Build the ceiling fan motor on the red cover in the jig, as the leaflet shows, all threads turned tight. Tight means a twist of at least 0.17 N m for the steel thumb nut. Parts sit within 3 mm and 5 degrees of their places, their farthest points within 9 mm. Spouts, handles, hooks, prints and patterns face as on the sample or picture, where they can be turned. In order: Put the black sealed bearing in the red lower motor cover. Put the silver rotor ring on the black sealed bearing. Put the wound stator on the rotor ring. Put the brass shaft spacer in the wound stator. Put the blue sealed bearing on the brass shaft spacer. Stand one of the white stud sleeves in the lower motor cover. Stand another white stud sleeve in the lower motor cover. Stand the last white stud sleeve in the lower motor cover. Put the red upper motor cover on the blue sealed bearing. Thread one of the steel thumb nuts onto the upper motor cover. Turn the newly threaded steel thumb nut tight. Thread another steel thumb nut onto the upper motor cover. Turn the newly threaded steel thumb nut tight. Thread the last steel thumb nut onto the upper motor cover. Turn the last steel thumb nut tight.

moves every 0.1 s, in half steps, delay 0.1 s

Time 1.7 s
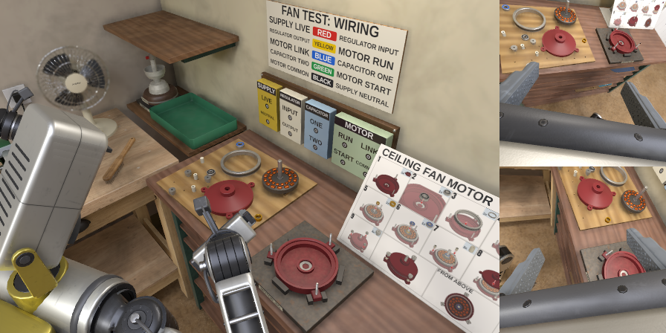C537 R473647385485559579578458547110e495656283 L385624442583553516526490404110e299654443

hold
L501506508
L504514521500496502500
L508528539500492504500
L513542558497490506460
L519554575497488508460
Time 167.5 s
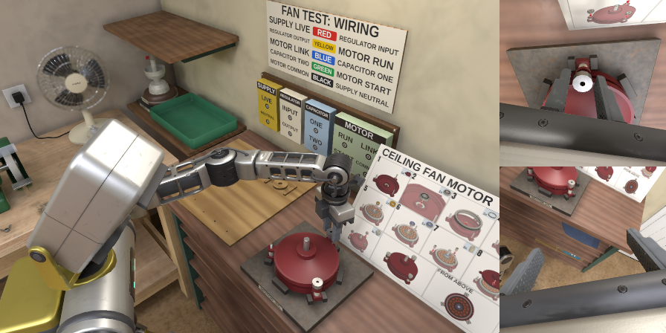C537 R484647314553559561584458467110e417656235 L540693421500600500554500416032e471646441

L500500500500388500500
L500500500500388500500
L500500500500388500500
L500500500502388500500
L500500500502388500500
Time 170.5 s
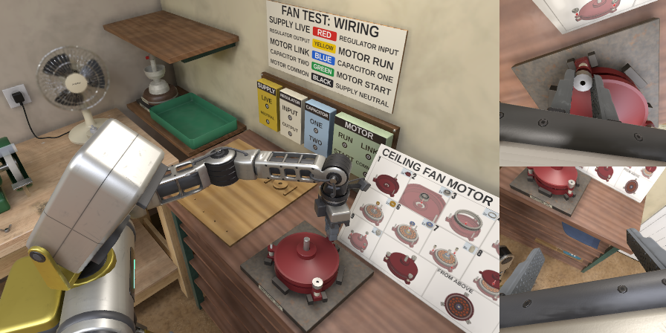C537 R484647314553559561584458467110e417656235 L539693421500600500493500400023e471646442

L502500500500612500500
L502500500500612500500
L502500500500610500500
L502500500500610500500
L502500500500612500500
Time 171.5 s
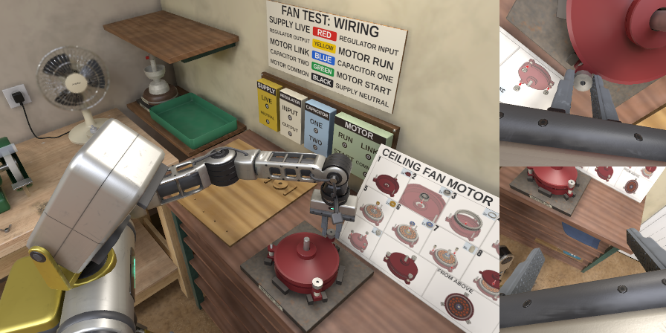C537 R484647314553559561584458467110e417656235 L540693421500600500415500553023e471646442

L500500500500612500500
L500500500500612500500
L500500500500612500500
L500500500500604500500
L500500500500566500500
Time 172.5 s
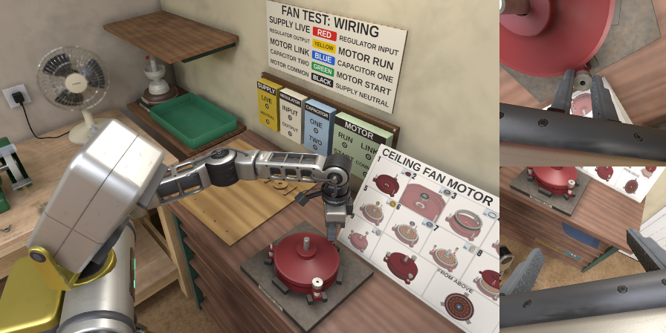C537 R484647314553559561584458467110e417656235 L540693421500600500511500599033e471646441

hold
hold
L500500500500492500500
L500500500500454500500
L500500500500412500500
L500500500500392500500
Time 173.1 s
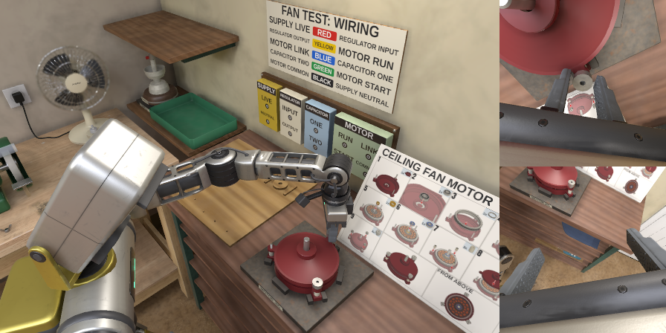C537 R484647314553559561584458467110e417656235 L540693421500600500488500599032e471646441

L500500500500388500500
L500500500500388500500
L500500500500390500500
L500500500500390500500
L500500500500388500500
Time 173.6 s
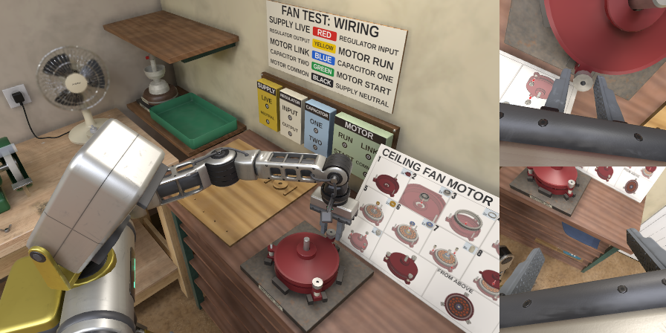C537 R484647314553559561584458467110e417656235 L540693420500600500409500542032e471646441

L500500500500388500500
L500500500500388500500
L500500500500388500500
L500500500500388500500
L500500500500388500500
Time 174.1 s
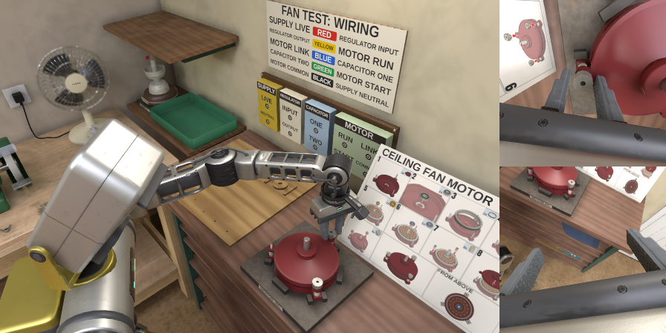C537 R484647314553559561584458467110e417656235 L540693420500600500417500444032e471646442

L500500500502388500500
L500500500502388500500
L500500500500388500500
L500500500500390500500
L500500500500390500500
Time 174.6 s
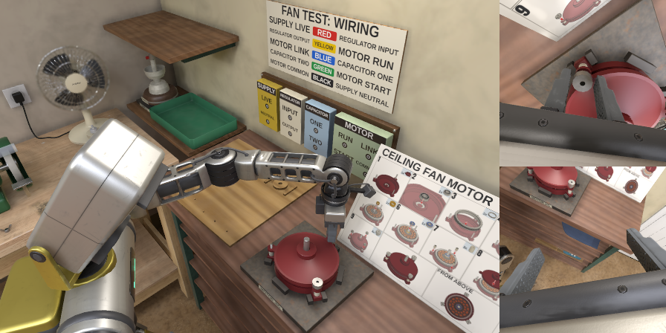C537 R484647314553559561584458467110e417656235 L540693421500600500506500400032e471646441

L500500500500388500500
L500500500500388500500
L500500500500388500500
L500500500500388500500
L500500500500388500500
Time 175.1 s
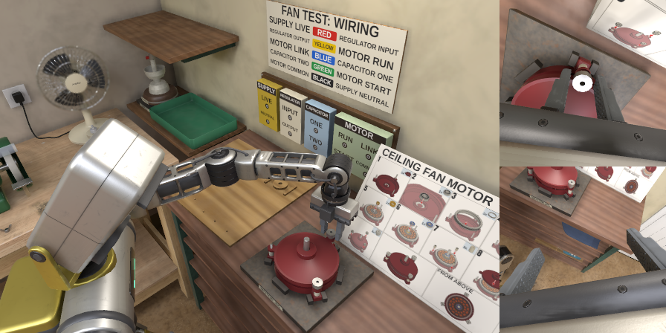C537 R484647314553559561584458467110e417656235 L540693420500600500588500453032e471646441

L500500500500388500500
L500500500500388500500
L500500500500390500500
L500500500500390500500
L500500500500396500500
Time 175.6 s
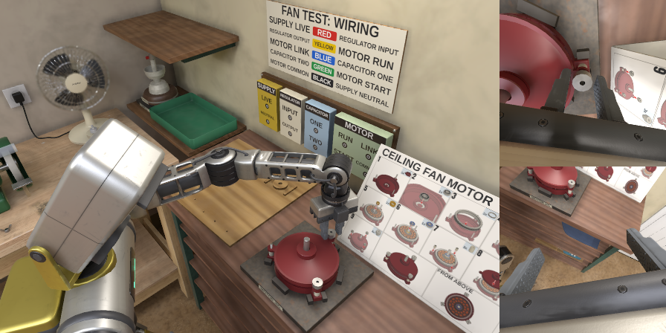C537 R484647314553559561584458467110e417656235 L540693420500600500586500551032e471646442

L500500500500434500500
L500500500500474500500
hold
L500500500500500500468
hold
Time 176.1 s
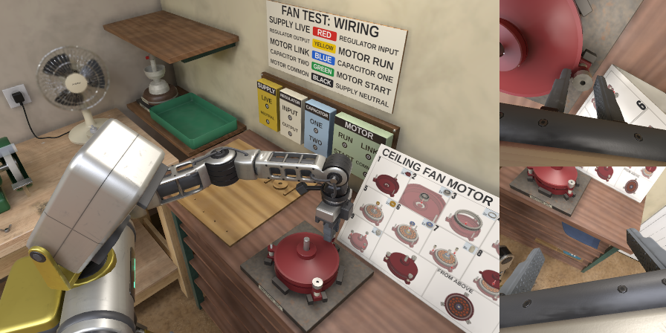C537 R484647314553559561584458467110e417656235 L540693420500600500559500581031e471646442

hold
hold
L500500502500508500500
L500500502500546500500
L500500502500588500500
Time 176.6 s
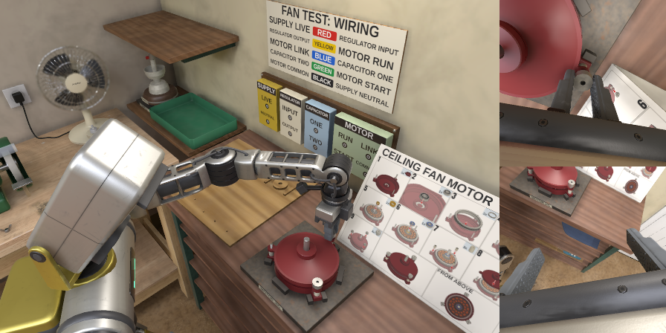C537 R484647314553559561584458467110e417656235 L540693420500600500569500572023e471646442

L500500502500608500500
L500500502500610500500
L500500502500610500500
L500500502500612500500
L500500502500612500500
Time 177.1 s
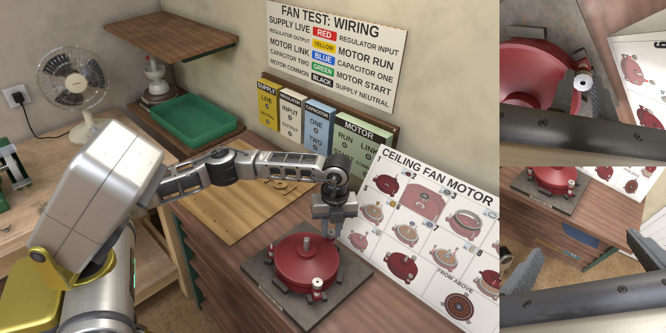C537 R484647314553559561584458467110e417656235 L539693420500600500598500480023e471646442

L502500502500612500500
L502500502500610500500
L502500502500610500500
L502500502500612500500
L502500500500612500500
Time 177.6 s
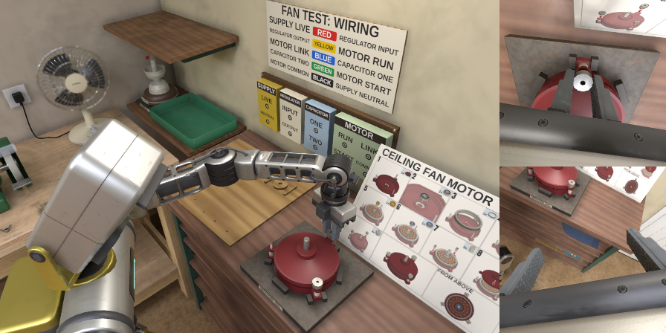C537 R484647314553559561584458467110e417656235 L539693420500600500533500406023e471646441

L502500500500612500500
L502500500500612500500
L502500500500612500500
L502500500500612500500
L502500500500612500500
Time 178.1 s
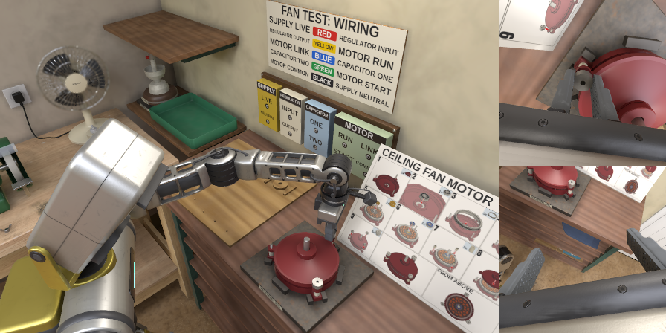C537 R484647314553559561584458467110e417656235 L539693421500600500437500423023e471646442

L502500500500612500500
L502500500500610500500
L502500500500610500500
L500500500500612500500
L500500500500612500500
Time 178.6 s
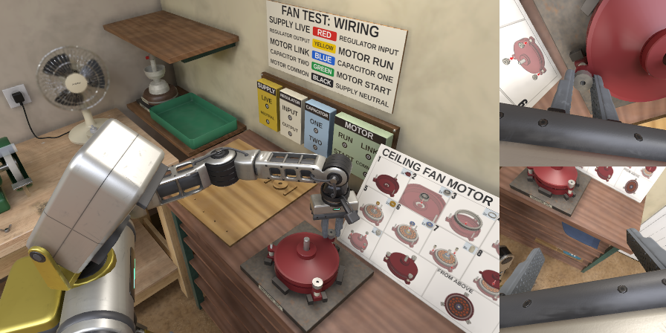C537 R484647314553559561584458467110e417656235 L540693421500600500401500514023e471646442

L500500500500612500500
L500500500500612500500
L500500500500612500500
L500500500500612500500
L500500500500612500500
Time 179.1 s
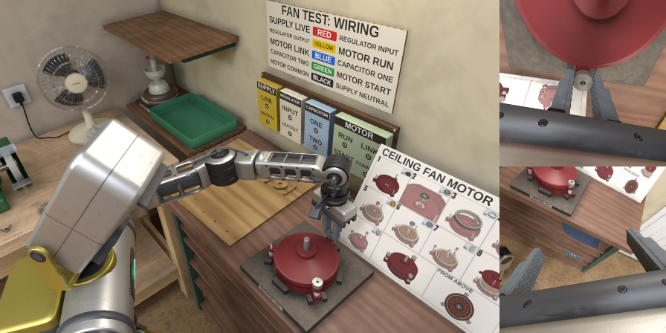C537 R484647314553559561584458467110e417656235 L540693421500600500461500592023e471647442

L500500500500604500500
L500500500500566500500
hold
L500500500500504500500
hold
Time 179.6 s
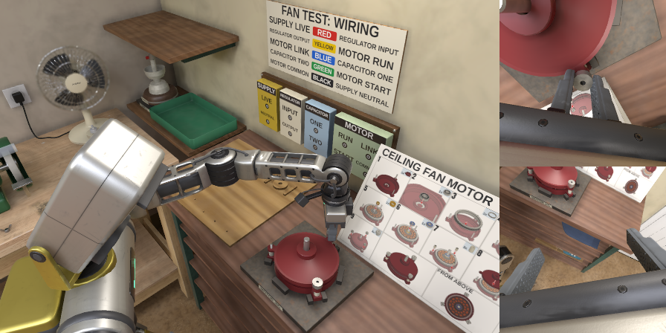C537 R484647314553559561584458467110e417656235 L540693420500600500510500600023e471647442

L500500500500500500510
L500500500500500500509
hold
hold
L500500500500492500500
L500500500500454500500
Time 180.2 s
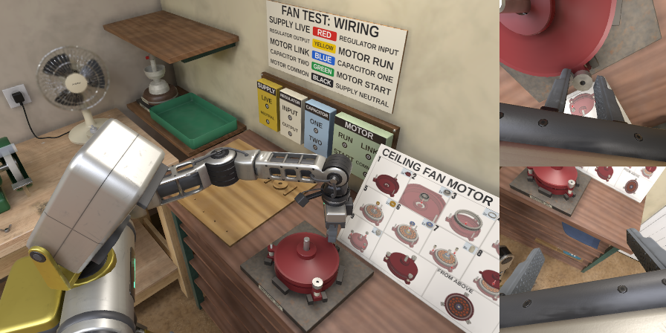C537 R484647314553559561584458467110e417656235 L540693421500600500509500600032e471647442

L500500500500414500500
L500500500500394500500
L500500500500388500500
L500500500500388500500
L500500500500388500500
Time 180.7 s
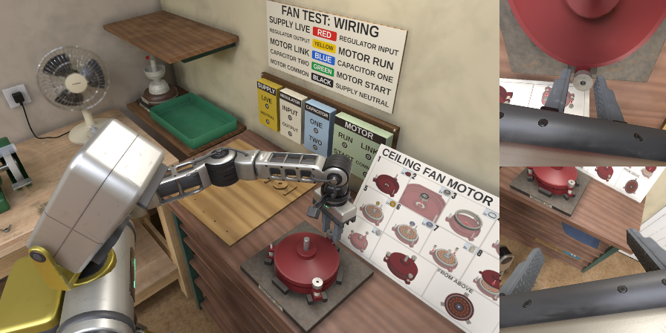C537 R484647314553559561584458467110e417656235 L540693421500600500432500574032e471647441

L500498500500388500500
L500498500500388500500
L500500500500390500500
L500502500500390500500
L500502500500388500500
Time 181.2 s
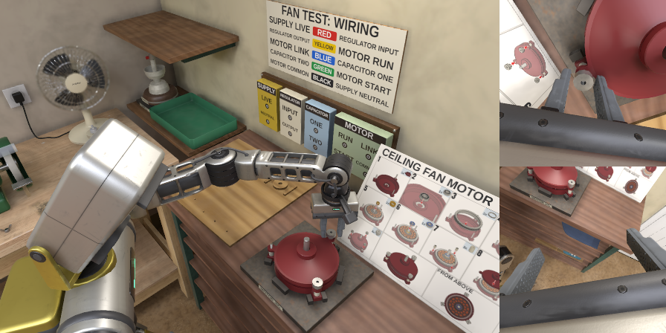C537 R484647314553559561584458467110e417656235 L540693421500600500402500481032e471646441

L500500500500388500500
L500500500500388500500
L500500500500388500500
L500500500500388500500
L500500500500388500500
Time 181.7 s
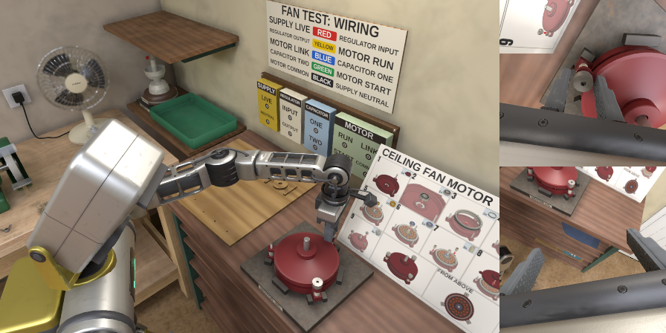C537 R484647314553559561584458467110e417656235 L540693421500600500466500406032e471646441

L500500500500390500500
L500500500502390500500
L500500500502388500500
L500500500500388500500
L500500500500388498500
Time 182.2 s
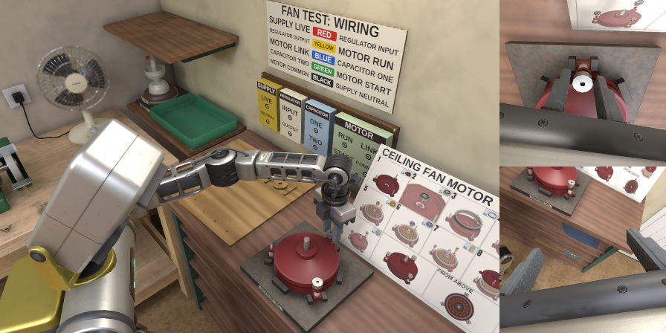C537 R484647314553559561584458467110e417656235 L540693421500600500563500422032e471646441

L500500500500388500500
L500500500500388500500
L500500500500388500500
L500500500500388500500
L500498500500388500500
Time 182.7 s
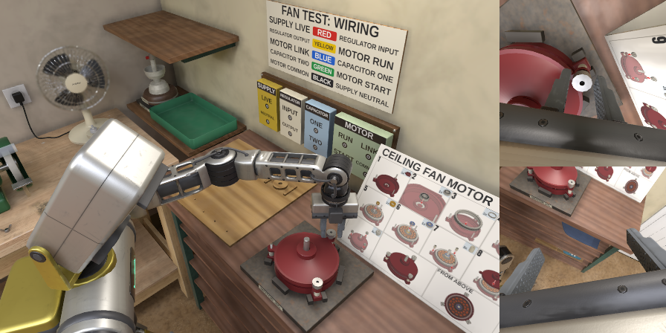C537 R484647314553559561584458467110e417656235 L540693421500600500599500514032e471646441

L500500500500390500500
L498500500500396500500
L498500500500434500500
L500500500500476500500
L500500500500496500500
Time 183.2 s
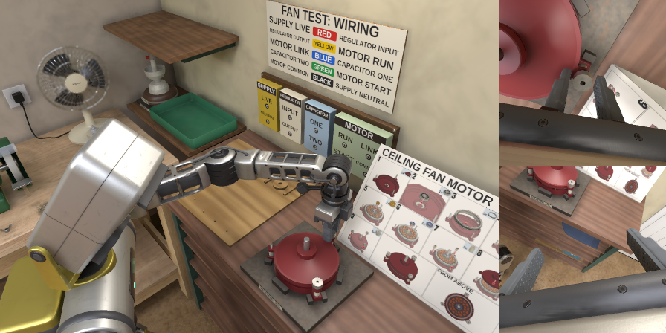C537 R484647314553559561584458467110e417656235 L539693421500600500559500581032e471646442

L500500500500500500468
hold
hold
hold
L500500500500508500500
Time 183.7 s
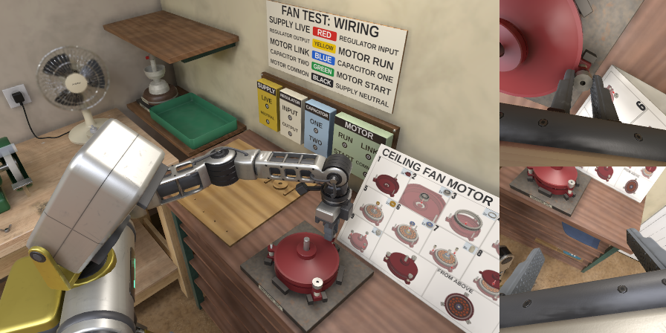C537 R484647314553559561584458467110e417656235 L539693420500600500558500581023e471646442

L500500500500544500500
L500500500500584500500
L500500500500604500500
L500500500500606500500
L500500500500606500500
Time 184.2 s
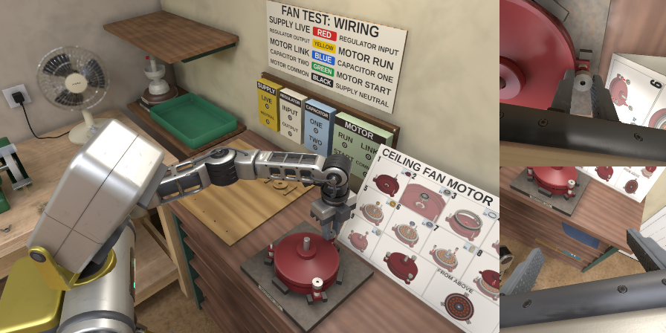C537 R484647314553559561584458467110e417656235 L539693420500600500594500534023e471646442

L500500500500608500500
L500500500500608500500
L500500500500608500500
L500500500500608500500
L500500500500610500500
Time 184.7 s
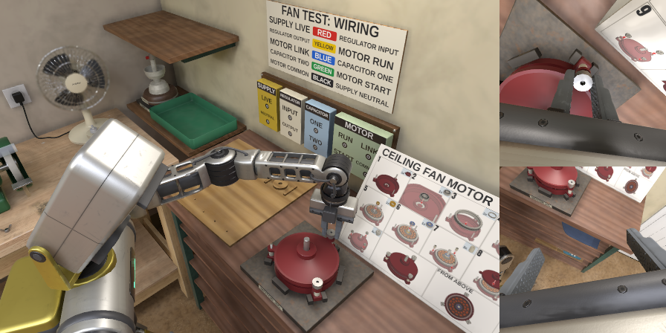C537 R484647314553559561584458467110e417656235 L539693420500600500580500441023e471646442

L500500500500610500500
L500500500500608500500
L500500500500608500500
L500500500500610500500
L500500500500610500500
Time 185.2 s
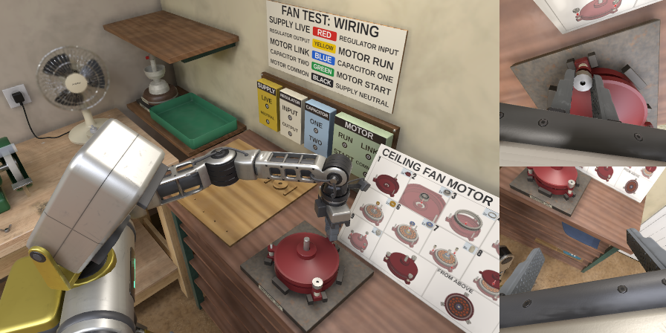C537 R484647314553559561584458467110e417656235 L539693420500600500495500400023e471646442

L500500500500610500500
L500500500500610500500
L500500500500612500500
L500500500500612500500
L500500500500604500500
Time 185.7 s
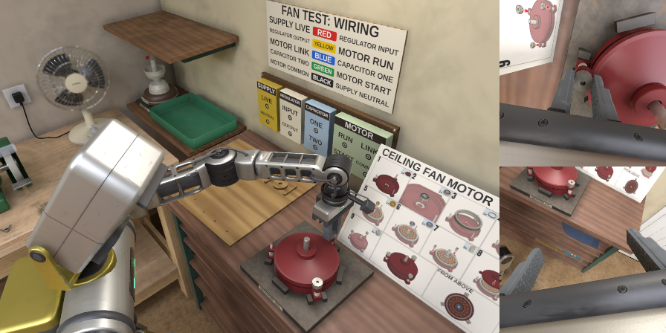C537 R484647314553559561584458467110e417656235 L539693420500600500414500449023e471646441

L500500500500568500500
L500500500500530500500
hold
hold
L500500500500510500511
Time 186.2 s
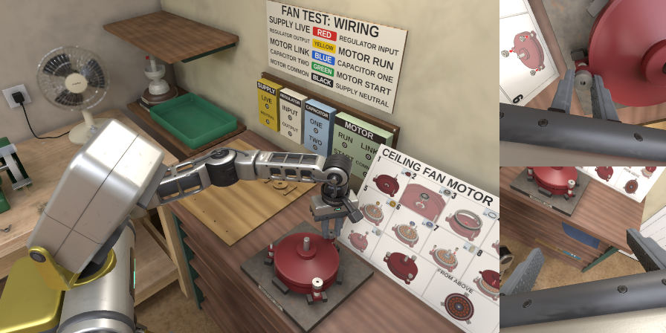C537 R484647314553559561584458467110e417656235 L539693421500600500402500482023e471646441

hold
hold
hold
L500498500
L500488500
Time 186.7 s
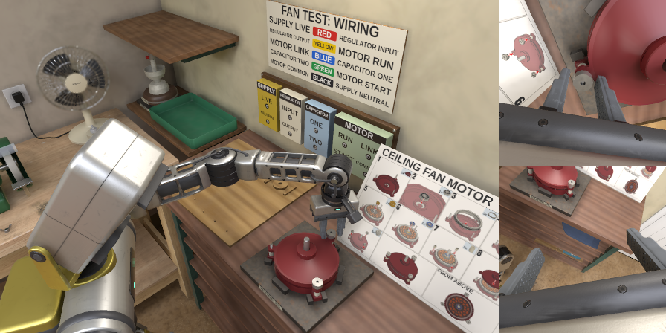C537 R484647314553559561584458467110e417656235 L540693421500600500401500487034e471646441

L498478502500498500500
L491478511500494500500
L479484524500490500500
L463490544500482500500
L447494560500474500500
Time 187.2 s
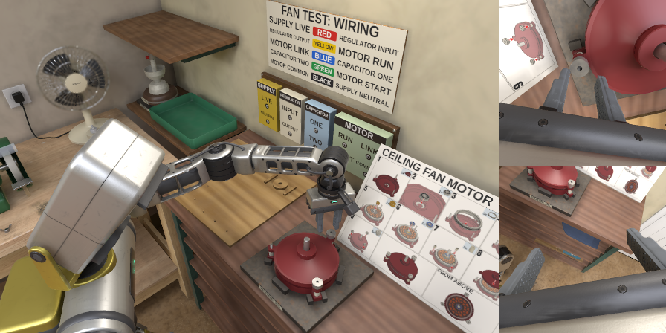C537 R484647314553559561584458467110e417656235 L535688425500600500402500479034e468645449

L437496571500468500500
L433498573500464500500
L435500571500462500500
L438502567500460500500
L440504565500460502500
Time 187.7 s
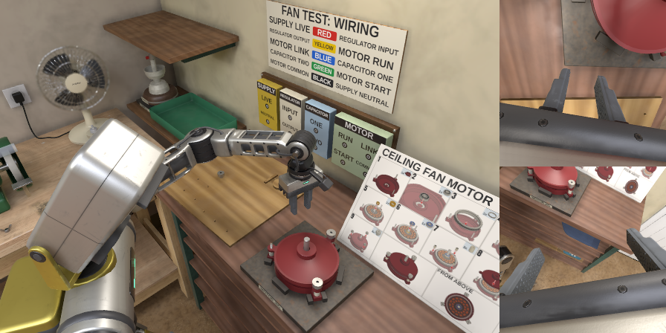C537 R484647314553559561584458467110e417656235 L518688444501600500415501448034e452646471

L442504564500462502500
L444502562500462502500
L446502562500462500500
L447504560500462500500
L447504560500460500500
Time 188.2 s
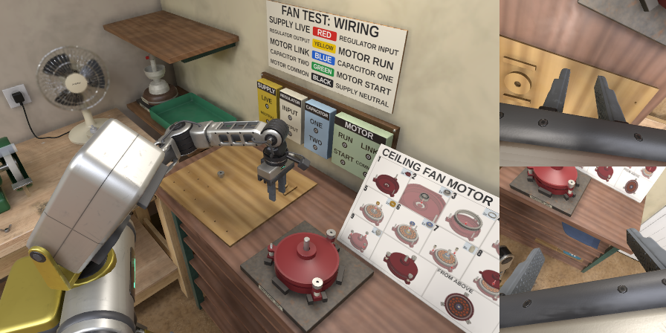C537 R484647314553559561584458467110e417656235 L503689461500600500439500421034e436648483

L447504558500460502500
L445504560500462502500
L445504560500462500500
L445504560500462500500
L446506562500462500500
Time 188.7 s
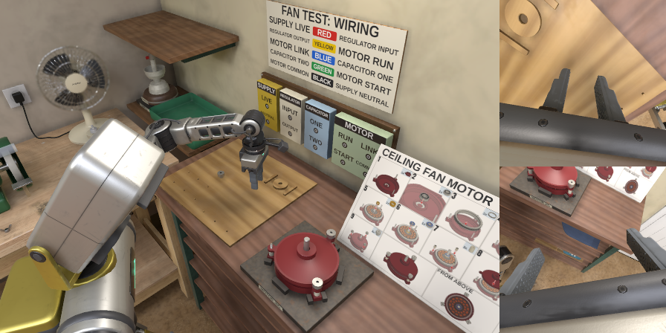C537 R484647314553559561584458467110e417656235 L488690477500600500471500404034e419650489

L444506564500462500500
L442506564500462500500
L440508565500462500500
L438510569500462500500
L435510573500462502500
